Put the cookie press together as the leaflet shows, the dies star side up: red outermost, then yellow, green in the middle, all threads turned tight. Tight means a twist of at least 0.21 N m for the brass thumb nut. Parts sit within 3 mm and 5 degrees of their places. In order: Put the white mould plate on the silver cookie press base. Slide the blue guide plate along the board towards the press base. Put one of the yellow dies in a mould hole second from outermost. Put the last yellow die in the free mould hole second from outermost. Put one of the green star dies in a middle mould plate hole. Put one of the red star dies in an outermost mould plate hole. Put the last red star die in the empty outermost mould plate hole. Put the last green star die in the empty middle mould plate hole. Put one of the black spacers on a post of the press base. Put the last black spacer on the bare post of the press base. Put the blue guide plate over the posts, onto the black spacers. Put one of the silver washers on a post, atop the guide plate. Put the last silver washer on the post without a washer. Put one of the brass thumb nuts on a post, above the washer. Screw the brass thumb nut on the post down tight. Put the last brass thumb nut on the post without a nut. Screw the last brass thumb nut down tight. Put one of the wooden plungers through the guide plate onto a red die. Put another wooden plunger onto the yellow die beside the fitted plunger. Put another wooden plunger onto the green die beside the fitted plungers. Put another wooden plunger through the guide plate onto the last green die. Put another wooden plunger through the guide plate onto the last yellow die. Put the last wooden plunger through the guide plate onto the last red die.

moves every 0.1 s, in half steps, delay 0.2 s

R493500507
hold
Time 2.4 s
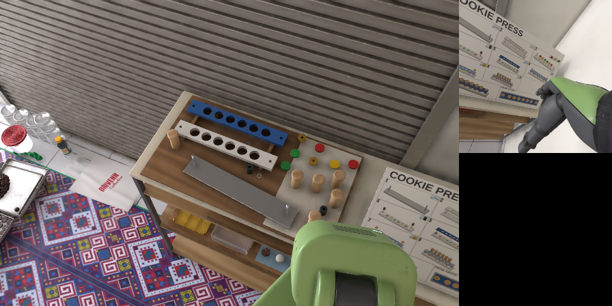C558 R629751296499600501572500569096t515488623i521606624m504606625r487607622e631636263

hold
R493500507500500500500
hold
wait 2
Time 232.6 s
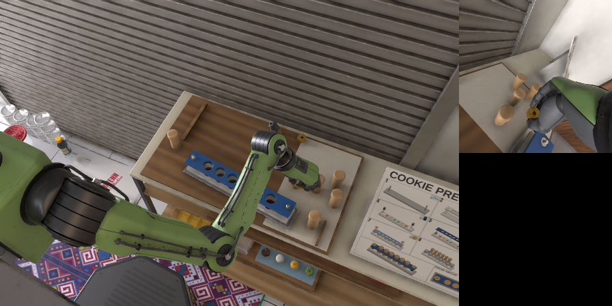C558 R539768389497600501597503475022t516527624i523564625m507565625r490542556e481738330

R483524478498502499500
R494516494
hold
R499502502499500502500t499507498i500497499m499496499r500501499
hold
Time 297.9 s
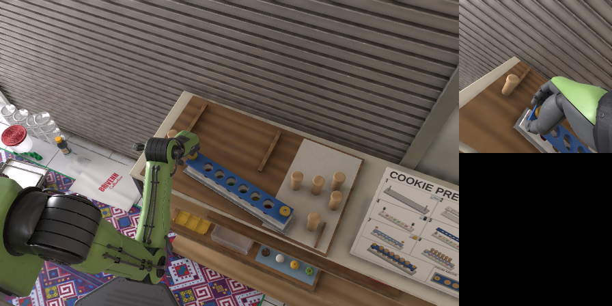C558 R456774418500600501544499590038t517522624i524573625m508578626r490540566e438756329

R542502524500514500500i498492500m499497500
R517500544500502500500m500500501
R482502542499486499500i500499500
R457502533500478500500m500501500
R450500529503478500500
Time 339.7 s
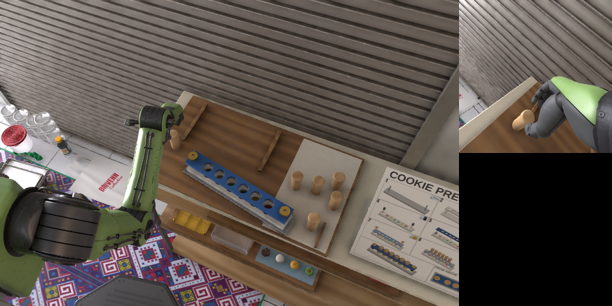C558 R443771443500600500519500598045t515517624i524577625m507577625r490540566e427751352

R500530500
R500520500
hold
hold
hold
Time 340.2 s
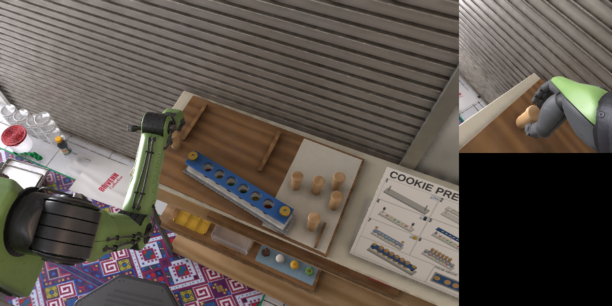C558 R443779443500600500519500598045t515517624i524577625m507577625r490540566e427752350

Rt500505500i500495500m500495500
hold
Ri500495500m500495500
Rt500503500i500495500m500495500
Rt499503500i500495500m500495500
Rt499503500i500495500m500495500
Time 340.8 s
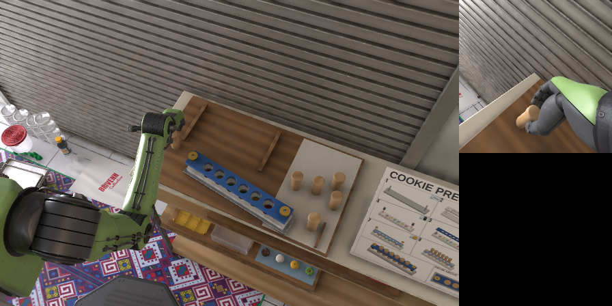C558 R443779443500600500519500598035t516521624i524572625m507571625r490540566e427752350

Rt500504500i500495500m500499500
Rt500499500i500497500
Rt500504499i499499499m500497499
Rt501509498i499497499m499495498r500500498
Rr500500497
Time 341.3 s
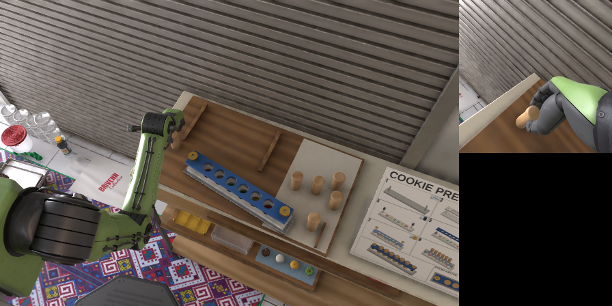C558 R443779443500600500519500598031t515522624i524567626m507568626r490540566e427752350

Rm500496499
R500486500i499496499r500500497
R500456500t500508499r500500497
R509430495500504500500m500495499
R522418485499510501500m500495498r500500497
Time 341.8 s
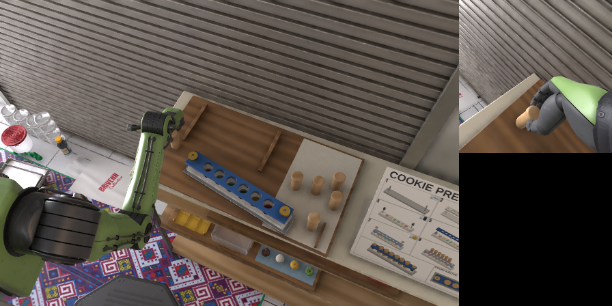C558 R443776443500600500519500598029t515523624i524567625m506567625r490541562e427752350

R539424468496520501500t500509498i500495499
R556442452496530501500t500511498m500494498r500501497
R568458441496536501500
R569468434497540500500r500501498
R568470429499542499500r500501499
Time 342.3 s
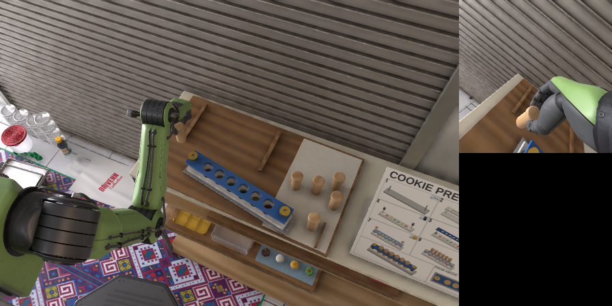C558 R453757434499600498536502593028t515523624i524566625m507567625r490541558e435750353

R565468426500544497500
R557488432500540497500
R545524440502530496500
R529548458503516497500
R513552482501504499500
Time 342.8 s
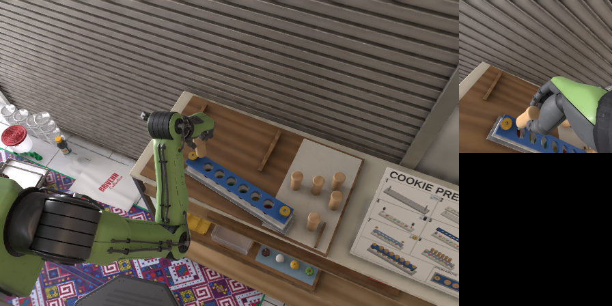C558 R469751416499600499568501574028t515524624i524566625m507567625r490542556e452749342

R503540497499498499500
R499520501
hold
hold
R500502500500500500500
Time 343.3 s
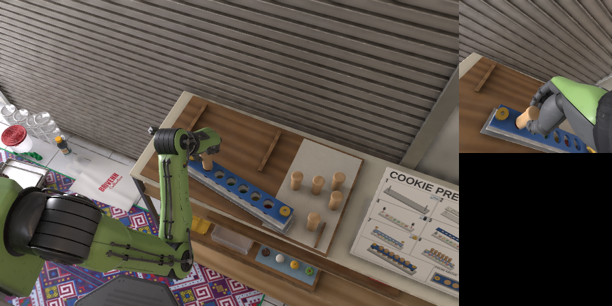C558 R472760412500600500570500571028t515524624i524566625m507567626r490542556e455751331

R499502501
hold
Rt502511498r500501499
hold
hold
R497504500
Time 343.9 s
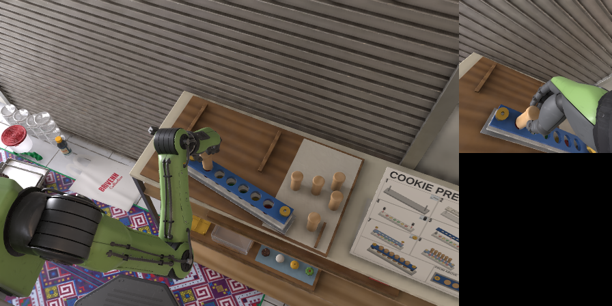C558 R472760412500600500570500571028t515524624i524566625m507567625r490543556e455751331

R497508500
R499510501500498500500
R499512501
R497512500
R499510499
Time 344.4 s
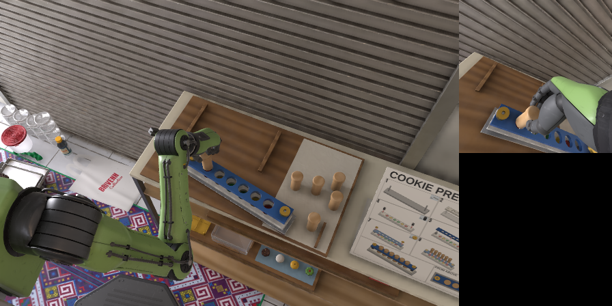C558 R472761412500600500569500572028t516524624i524566625m507567625r490543555e454751330

hold
hold
Rt500511498
hold
hold
R500522503499494499500
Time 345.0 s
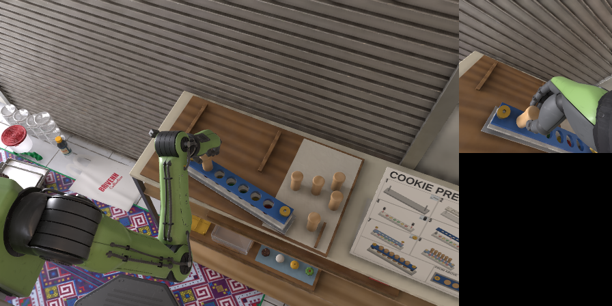C558 R472763412500600500569500572028t516524624i524566625m507567625r490543555e454751329

R500542506497492497500
R498548504497492500500
R499544501500494500500
R497526500
hold
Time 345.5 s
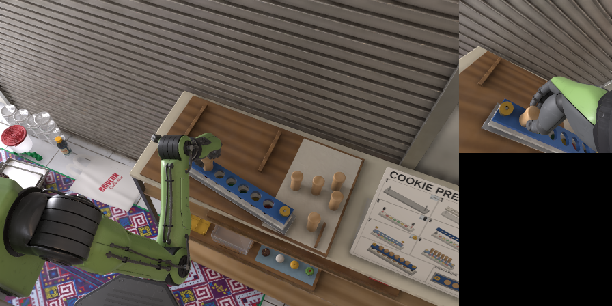C558 R472769413501600498566501575028t515524624i524566625m507567626r490543555e452752327

R499504501
hold
Rt500508498i499496499m500496498
Rt500503500i500499500m500499500
Rt500499500i500501500m500501500
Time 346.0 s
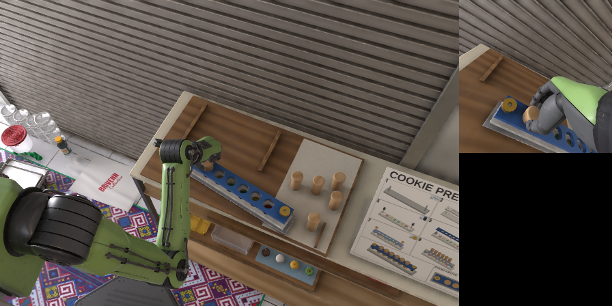C558 R472773413501600499565500576028t515524624i524566625m507567626r490543555e452753326

Rt500498500i500502500m500502500
Rt500497500i500504500m500503500
Rt500496500i500505500m500504500
Rt500494500i500508500m500508500r500498504
Rt500496500r500497506
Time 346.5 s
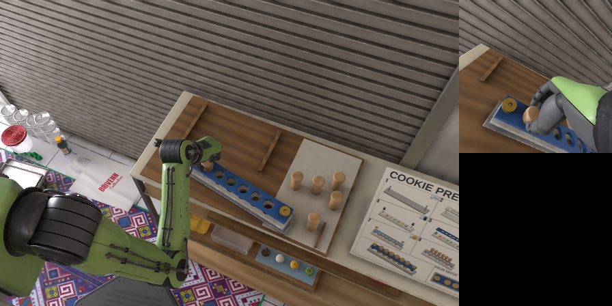C558 R472772413501600499565500576033t515521625i524569625m507569626r490543555e452753326

Rt500498500r500497507
Rr500499506
Rr500500504
Rt500501500r500500503
R500498500
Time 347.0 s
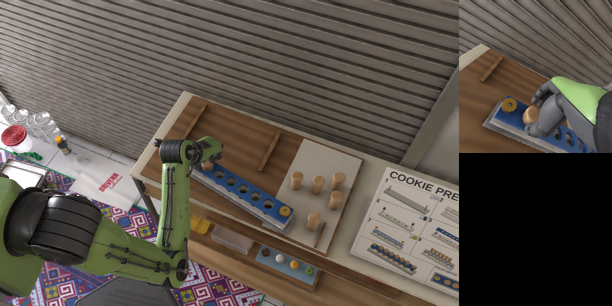C558 R472772413501600499565500576046t515516625i524577626m507577626r490540563e452753326

R503476500499504499500r500500501
R513454505499510499500
R544466511494518497500
R576492513490522496500
R592512512490524496500
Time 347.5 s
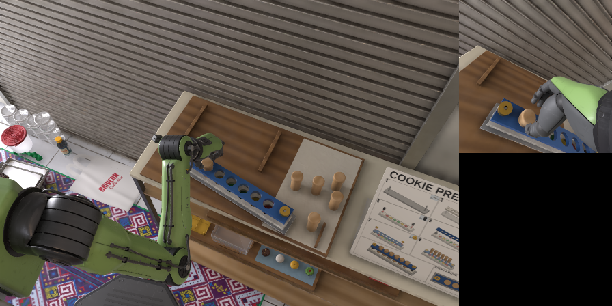C558 R474767413501600498568500574045t515517625i524577626m507577626r490540566e454751329

R596520508490524496500
R598522501492524494500
R596520494494524494500
R596516488494524494500
R598512484494524494500
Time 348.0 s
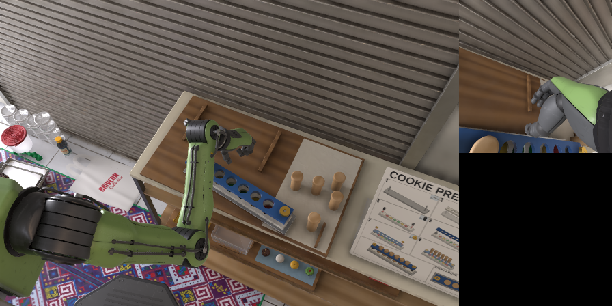C558 R498769415503599489582504557045t515517625i524577625m507577626r490540566e465744336

R595510478494524494500
R595506472494524494500
R590504469497524494500
R581502466497522494500
R566500470499518496500
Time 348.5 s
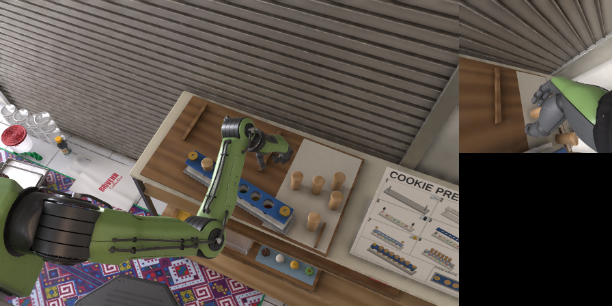C558 R524772410504598482593503536045t515517625i524577625m507577626r490540566e476736340

R547500477499514496500
R523500486
hold
R499502499
hold
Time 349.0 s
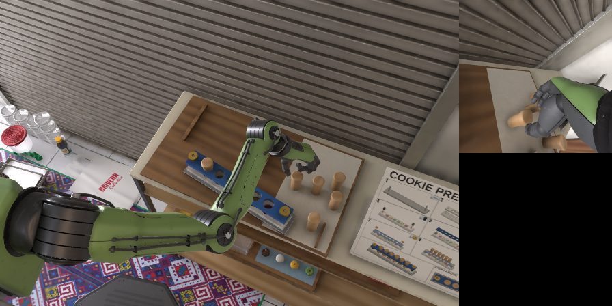C558 R540772403504598480598500521045t515517625i524577625m507577626r490540566e481731340

hold
R500518500500498500500
R499534501500494500500
R499538501500492500500
R499532501500492500500
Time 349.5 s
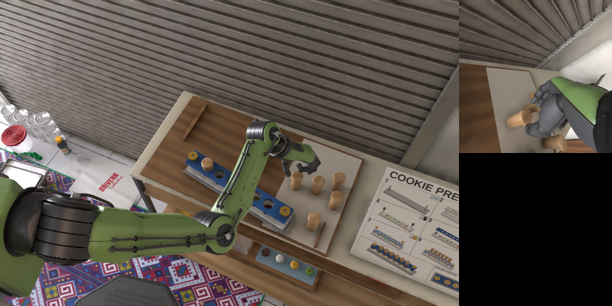C558 R540773403505598480598500522045t515517625i524577625m507577626r490540566e481731340

R499520501
hold
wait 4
R498502504
hold
hold
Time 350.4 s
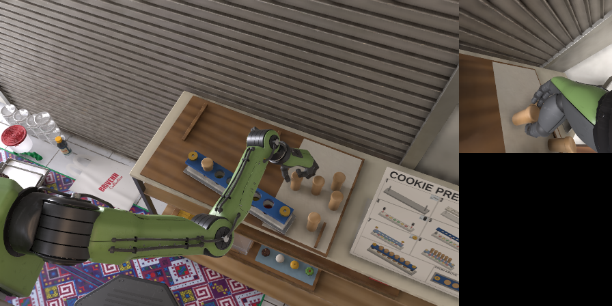C558 R540779403506598480596500527045t515517625i524577625m507577626r490540566e480733339

hold
Rt500506500i499494500m499494500
hold
Ri500494500m500494500
Rt500505500i500494500m500494500
Rt500505500i500495500m500494500
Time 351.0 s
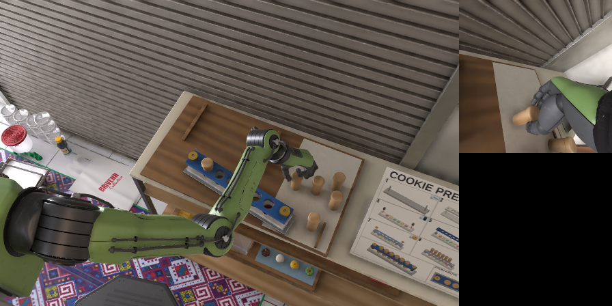C558 R540779403506598480596500527035t515522625i523571626m506572626r490540566e479733339

Rt500500499i500494500m500494500
Rt500504499i500498499m500498499
Rt501510498i499497499m500497498r500501498
Rt501516497i499497499m500497498r500500497
Rt501514497i499495499m500496498r500500497
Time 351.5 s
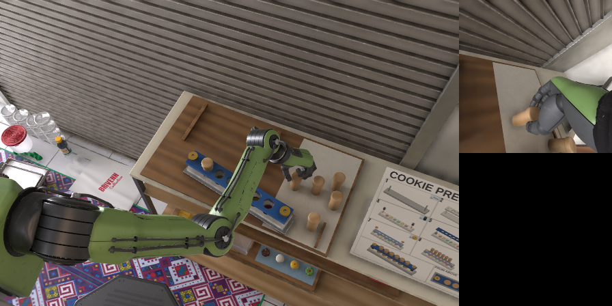C558 R540779403506598480596500527030t515522625i524567625m506567626r490540566e480733339

R494488506i499494498m500494498r500500497
R483462511500502500500i499493498r500500497
R459450517499496501500r500500497
R429458527499482501500
R406468529497472503500r500501497
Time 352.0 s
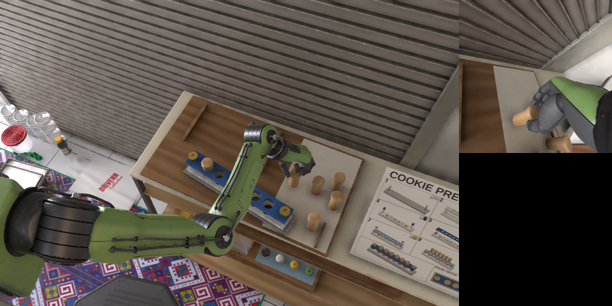C558 R537773404506598480596500527028t515525624i524568625m506568625r490540561e480732339

R399472528497468503500
R398472520499466501500
R396472513499466501500r500501498
R394472505499466501500
R394468496501468501500
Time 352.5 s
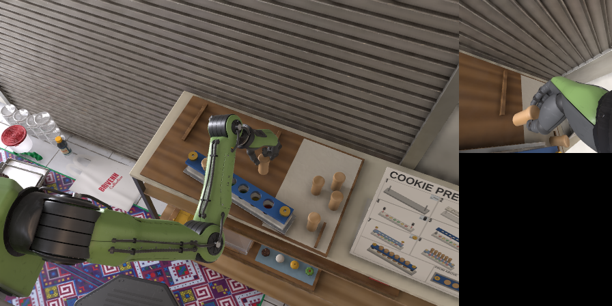C558 R512764410510598481585501552028t515525624i524568625m506568625r490541557e474738337

R396470489503468500500
R400478482501466501500
R421498481500472500500
R454524489500480500500
R477532497501488501500
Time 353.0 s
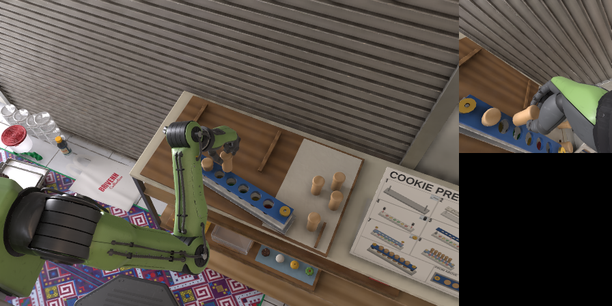C558 R485756407516598486565500576028t515525624i524568625m506568625r490542556e465746332

R490520501
hold
hold
R499502501
hold
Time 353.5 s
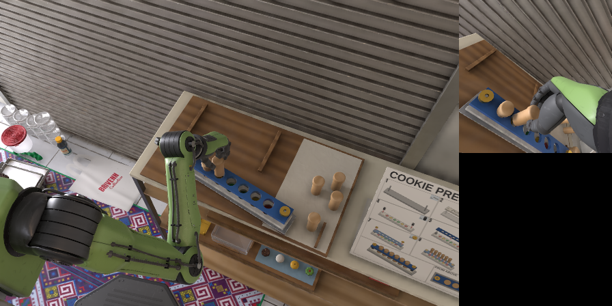C558 R481760406517598488559500581028t515525624i524568625m506568625r490542556e461748327

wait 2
R499504501500498500500
R497508500
R497510500
R497512500500498500500
R497512500
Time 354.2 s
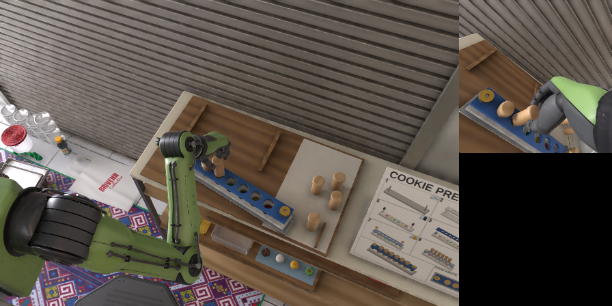C558 R481760406517598488559500581028t515525624i524568625m506568625r490542556e461749327

R499512501
R499508501
hold
hold
hold
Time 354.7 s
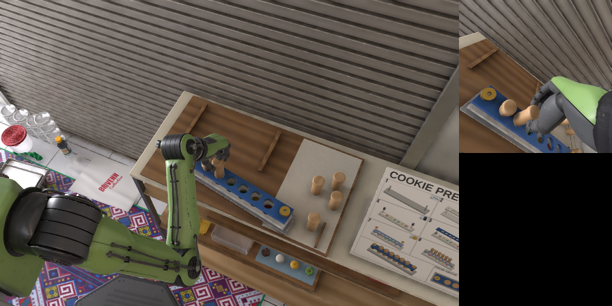C558 R481763406517598488558500581028t515525624i524568625m506568625r490542556e460749326

hold
hold
R499502499
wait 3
R497516500501496499500
R497528500501492499500
R497536500501492499500
